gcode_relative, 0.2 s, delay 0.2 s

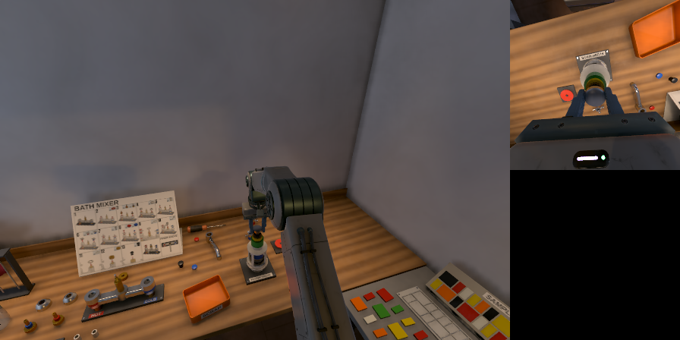R 692 12 225, 0 0 -100, -2 100 0, 36. Base. Camera 14 135 839, 88 -15 -45, -16 -99 0

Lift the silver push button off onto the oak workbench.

G91 G1 X0.2 Y1.0 Z5.5 A0.0 B0.0 C0.0 S26.1
